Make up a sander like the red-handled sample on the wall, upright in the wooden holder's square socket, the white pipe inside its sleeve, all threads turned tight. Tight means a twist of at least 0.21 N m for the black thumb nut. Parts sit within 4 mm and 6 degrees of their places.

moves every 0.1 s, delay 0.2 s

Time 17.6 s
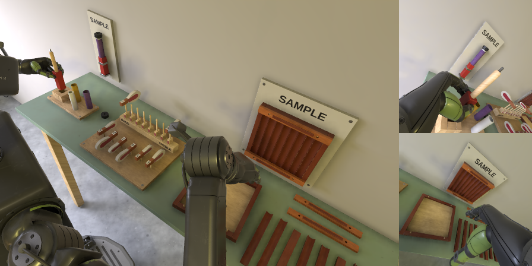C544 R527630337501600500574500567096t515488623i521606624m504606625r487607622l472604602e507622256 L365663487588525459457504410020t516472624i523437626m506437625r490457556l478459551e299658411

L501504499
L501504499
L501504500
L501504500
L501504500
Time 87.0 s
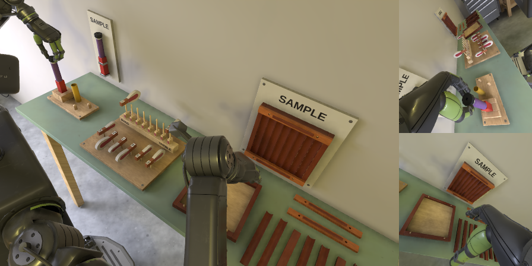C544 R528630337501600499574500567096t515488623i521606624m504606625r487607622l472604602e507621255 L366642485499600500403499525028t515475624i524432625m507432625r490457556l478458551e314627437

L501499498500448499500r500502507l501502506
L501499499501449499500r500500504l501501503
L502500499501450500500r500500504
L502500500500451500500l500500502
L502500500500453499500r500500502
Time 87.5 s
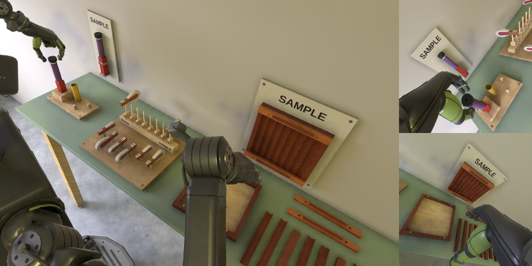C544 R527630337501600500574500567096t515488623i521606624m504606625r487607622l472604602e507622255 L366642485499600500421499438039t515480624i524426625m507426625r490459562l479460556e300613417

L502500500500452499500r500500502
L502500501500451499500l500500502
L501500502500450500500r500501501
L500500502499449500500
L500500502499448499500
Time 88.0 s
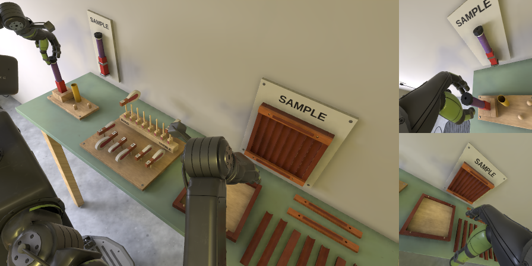C544 R528630337501600500574500567096t515488623i521606624m504606625r487607622l472604602e507622255 L367642485499600500501500400039t515480624i524426625m507426625r490459566l478460558e307593412

L500500501500448500500
L499500501500447500500e543486526
L499500501500448500500
L498501502500452500500
L498500501500457501500
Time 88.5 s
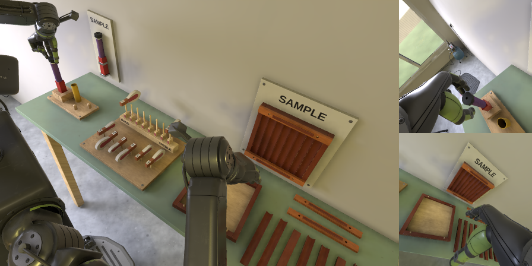C544 R528630337501600500574500567096t515488623i521606624m504606625r487607622l472604602e507621255 L367641485500600500583500444039t515480624i524426625m507426625r490460566l478460560e329579424

L499499500500470500500
L499499500500487500500
hold
hold
hold
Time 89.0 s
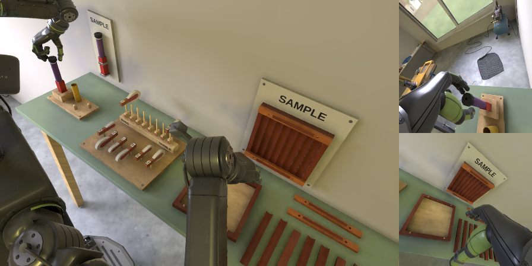C544 R528630337501600499574500567096t515488623i521606624m504606625r487607622l472604602e507621255 L367642486499600500600500504039t515480624i524426625m507426625r490460566l478460560e343578431

hold
L500500500
hold
L499500500
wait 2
Lt500499500i500501500m500501500
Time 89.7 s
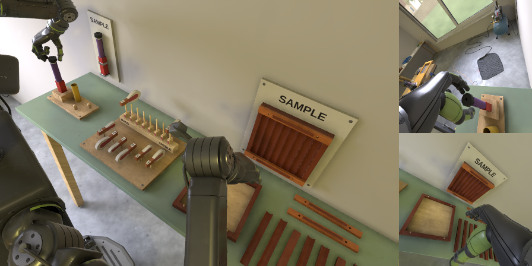C544 R528630337501600499574500567096t515488623i521606624m504606625r487607622l472604602e507621255 L367642486499600500600501504039t515480624i524426625m507426625r490460566l478460560e343578431

Lt500495500i500505500m500505500
hold
Lt500496500i500505500m500505500
Lt500496500i500505500m500505500
Lt500496500
L500500499500502500500t500498500i499501500m500502500
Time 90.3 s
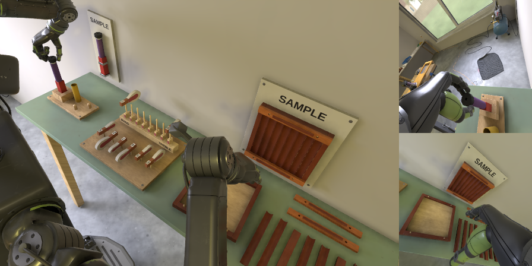C544 R528630337501600499574500567096t515488623i521606624m504606625r487607622l472604602e507621255 L367642486500600500600500504029t515475624i524432625m507431625r490460566l478460560e343578431

L500500499500511500500t501490498i499503499m500504498r500500498l501500498
L500500499500522500500t501482495i499507498m499508497r500500497
L500499499500535499500t501482494m499508496r500500497l501500497
L501499498500546499500t501481494i499510497m499510496r500500497
L501499498500552500500r500500497l501500498
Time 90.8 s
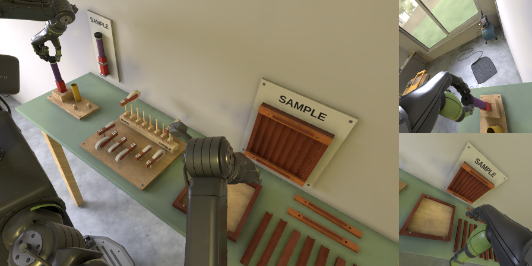C544 R528630337501600499574500567096t515488623i521606624m504606625r487607622l472604602e507621255 L367642486499600500598501481024t516473624i524434625m506433625r490460564l479460558e340578430

L501499498500552500500t500482495r500500497l500500498e453522480
L501499498500552500500r500500497l500500498
L501498498500552500500e456531478
L501498499500552499500r500499497l500499498
L501498499501551499500
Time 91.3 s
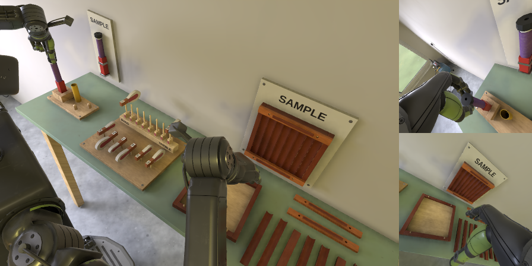C544 R528630337501600500574500567096t515488623i521606624m504606625r487607622l472604602e507622255 L367642485500600500541500409023t516473624i524435625m505434625r490460559l479460554e316588420

L500497499501550500500
L500497500501548500500t499482495i499508498m501509497r499499499l500499498
L500497501501547500500
L500498501501546501500
L499498500501548501500t500483495r500498499
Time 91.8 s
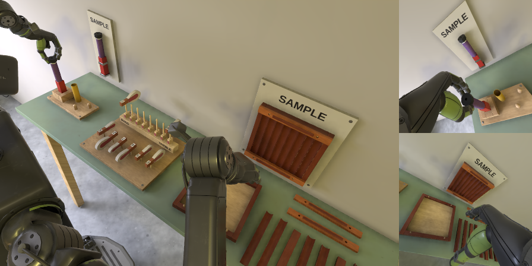C544 R528630337501600500574500567096t515488623i521606624m504606625r487607622l472604602e507622255 L366642485500600500451500413024t515473624i524435625m506434625r490459557l478459552e301606413

L500499500500551501500m499509497
L500499501500552501500t500484495i499507498
L500499501500552500500t500485496m499508498
L500499501500549500500
L500499500501543501500m500508497
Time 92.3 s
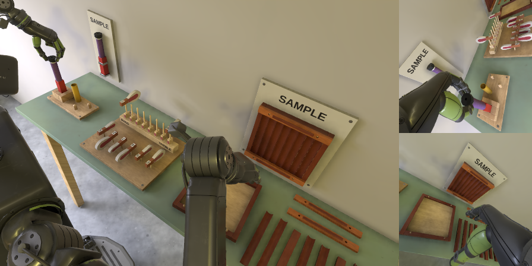C544 R527630337501600500574500567096t515488623i521606624m504606625r487607622l472604602e507622255 L366642485500600500401500487024t515473624i524435625m506434625r490457556l478458551e304620425

L501499500501530501500
L500499499500514501500t500486496i499506498
hold
hold
hold
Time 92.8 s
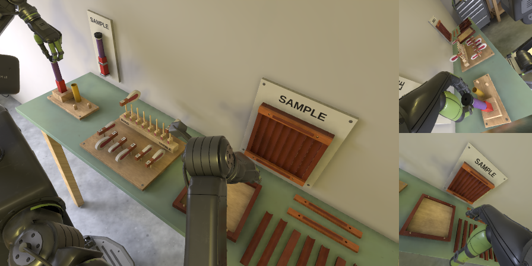C544 R528630337501600499574500567096t515488623i521606624m504606625r487607622l472604602e507622255 L366642486500600500409500541024t515473624i524435625m506434625r490457556l478458551e318631441

L501499500t501483495i499507498
Lt500488497i499505499m500506498
Lt500497500i500501500m500502500
L501499499500497500500t500502500i500499500m500499500
L500499499500488500500t500503500i500497500m500497500
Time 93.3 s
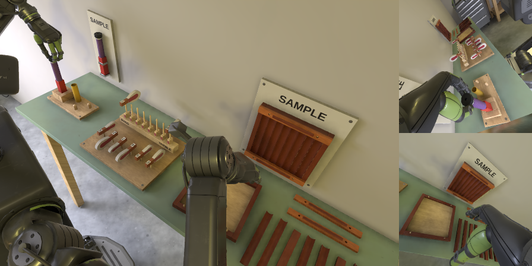C544 R528630337501600499574500567096t515488623i521606624m504606625r487607622l472604602e507622255 L366642486500600500409500541024t515473624i524435625m507433625r490457556l478458551e319631442

L500499498500477500500t500505500i500495500m500494500
L500499498500463500500t500505500i500493500m500493500r500501502l500501501
L500499498500454500500m500496500r500502506l500502505e466474458
L500498498500449500500r500501504l500501504
L501499499500448500500r500503504l501501506
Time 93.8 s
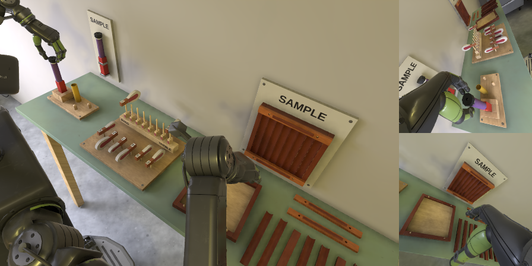C544 R528630337501600499574500567096t515488623i521606624m504606625r487607622l472604602e507622255 L366642485499600500400499499037t514480624i524428625m507426626r490458557l478459551e310624433

L502500499500450500500t501500500r500502504
L502500499501451499500l501501504
L502499499501452499500
L502499499500454500500r500499501l500500501
L502500500499453500500r500499501
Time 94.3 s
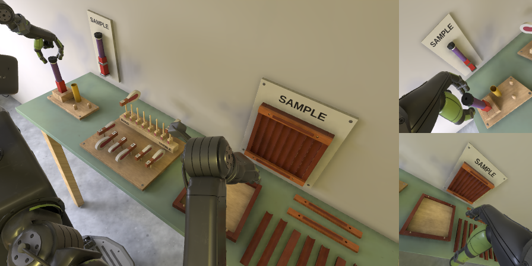C544 R528630337501600499574500567096t515488623i521606624m504606625r487607622l472604602e507621255 L366642485499600500442500418039t515481624i524426625m507426626r490461564l479461559e300609414

L502501501500451499500r500499501
L501500502500450499500
L500500502500448500500r500500501e538466518
L500500502500448500500
L500500501500448500500
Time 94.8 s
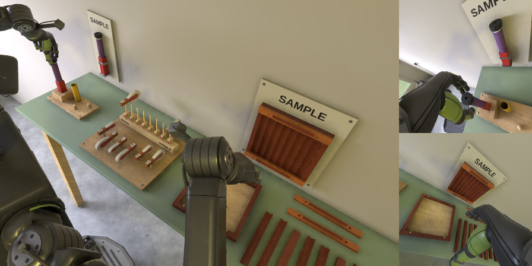C544 R528630337501600499574500567096t515488623i521606624m504606625r487607622l472604602e507621255 L366642485500600500528500404039t515481624i524426625m507426626r490460566l479461560e310591415

L499500501499448500500e548477521
L499500501499448500500
L499500502500452500500
L499501501500459500500
L499500501500473500500
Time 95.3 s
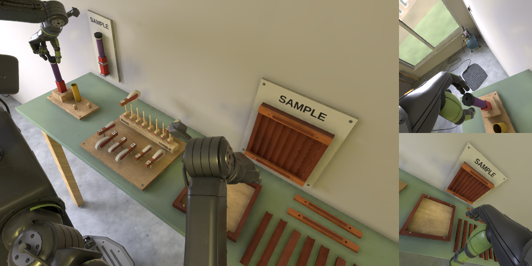C544 R528630337501600500574500567096t515488623i521606624m504606625r487607622l472604602e507621255 L367642485500600500595500468039t515481624i524426625m507426626r490460566l479461560e335577426

L499499500500489500500
L499499499500498500500
L499499499
Lt500498500i500501500m500503499
Lt500495500i500504500m500506499
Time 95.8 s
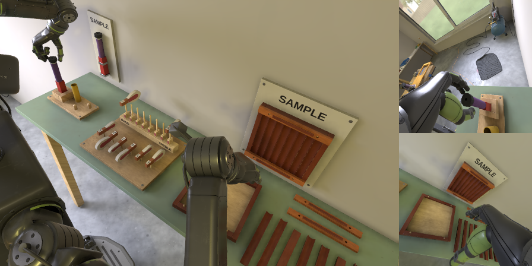C544 R528630337501600499574500567096t515488623i521606624m504606625r487607622l472604602e507621255 L367642486500600500600500501039t515481624i524426625m507426626r490460566l479461560e344577430

Lm500505500
L500499499t500496500i500504500m500504500
Lt500496500i500504500m500504500
Lt500496500i500504500
Lt500499500i500499500m500501500
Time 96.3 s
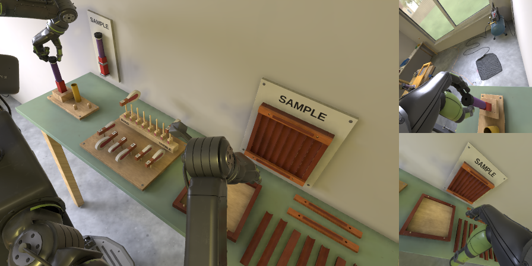C544 R528630337501600499574500567096t515488623i521606624m504606625r487607622l472604602e507621255 L367642486500600500600500500029t515476624i524431625m507432625r490460566l479461560e344577430

L500499500500508500500t500492498i499501499m500503498r500500498l500500499
L500499500500518500500t501486496i499505498m499506497r500500497l501500497
L500499499500531500500t501483495i499507498m499508497r500500497
L500499498500544499500r500500497l501499497e464504482
L500499497501550499500t499489497i499506499r500500497
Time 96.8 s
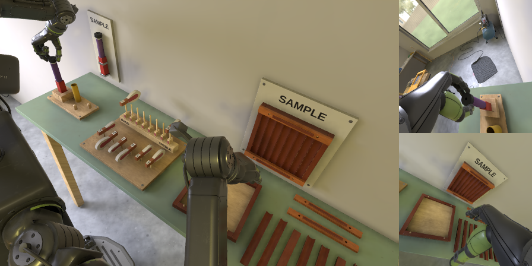C544 R528630337501600499574500567096t515488623i521606624m504606625r487607622l472604602e507621255 L367642486500600500598500482025t516473624i524433624m506433625r490460564l479461558e341577429

L501498498501551499500r500500497l500500498
L501498498500551500500t499487497i499507499m500508498r500500497l500500498
L501499499500552500500t499484495i499508498m500509497l500500498e455531479
L502498499501552500500t499482495r500499497l500499498
L501498498501551500500l500499498
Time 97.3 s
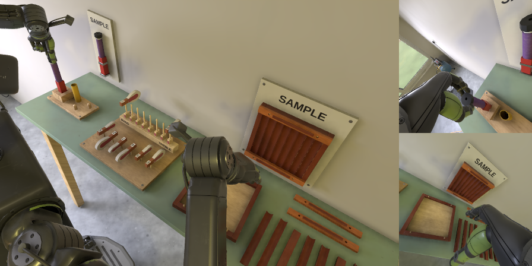C544 R528630337501600500574500567096t515488623i521606624m504606625r487607622l472604602e507621255 L367642485500600500544500410024t516473624i523434625m505434625r490460559l479460554e318585419

L500498499500550500500
L500498500500547500500r499499499l500499499
L500497500501548500500
L500497500501549500500
L499498501501549501500t499483495r500498499
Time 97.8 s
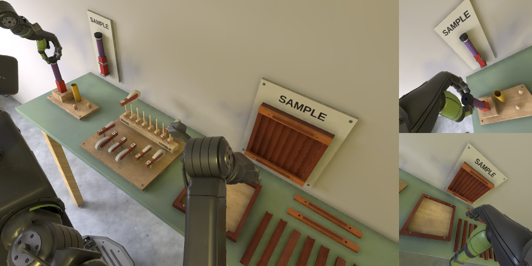C544 R528630337501600500574500567096t515488623i521606624m504606625r487607622l472604602e507622255 L366643485500600500455500411024t516472624i523434625m505434625r490459557l478459552e301603412

L500499501500550501500t498488497i500505499m501506498l500500499
L500499501500551501500t498489497i500504499
L500499501501552500500t498486496i499505499m500507498
L500499500501550500500t499484495i499506498m500508497
L500499500500545501500t499482494i499507498m500510496
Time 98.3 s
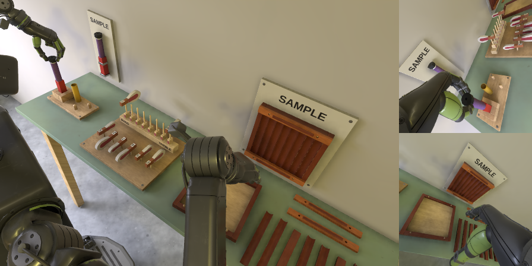C544 R527630337501600500574500567096t515488623i521606624m504606625r487607622l472604602e507622255 L366642485500600500401500483024t515473624i524434625m506433625r490457556l478459551e304619424

L500499500500533501500t499483495
L501499499500516501500
hold
L499499499t499489497i499505499m500507497
hold
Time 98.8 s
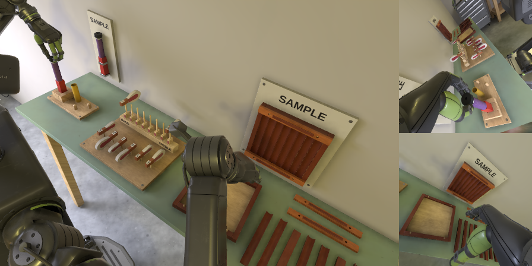C544 R528630337501600499574500567096t515488623i521606624m504606625r487607622l472604602e507622255 L366642485501600500409500541024t515472624i524434625m506433625r490457556l478459551e318631441

hold
L501499499m500507498
Lt500494499i499502500m500504499
Lt500499500i500501500m500501500
L500499499500496500500t500502500i500498500m500498500
L500499499500486500500t500503500i500496500m500496500
